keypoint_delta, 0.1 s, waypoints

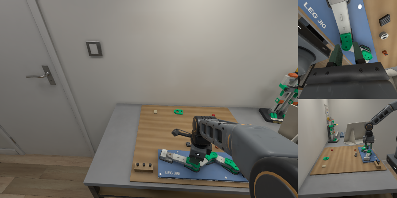R 198 532 334, 1 100 0, 37 0 93, 32. Base. Camera 622, 0 57 82, 100 0 0

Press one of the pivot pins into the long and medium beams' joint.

R418501497503500499494501502 B500500500
